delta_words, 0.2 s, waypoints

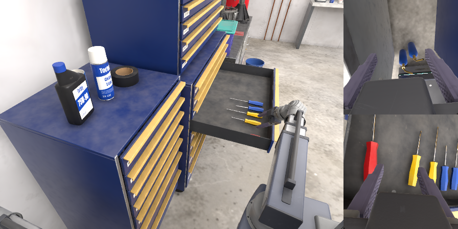R 481 729 889, -31 76 56, 27 -50 82, 56. L -505 785 280, 0 100 0, 37 0 93, 80. Camera 849, 0 61 79, 100 0 0

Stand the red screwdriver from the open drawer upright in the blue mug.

R left 8 down 9 near 1 tipnear 5 ccw 1 tipleft 2 L right 0
